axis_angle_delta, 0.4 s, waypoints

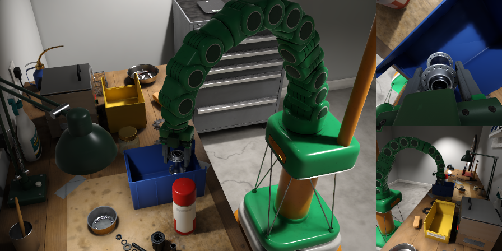R 639 240 112, 4 7 -100, 87 -49 0, 55. Camera 812 1074 898, -19 -77 -61, -97 25 -1

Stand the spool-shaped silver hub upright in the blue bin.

position: -0.1 0.0 -4.8; rotation: 0.38 -0.83 -0.40 0.1; gripper: 4.6
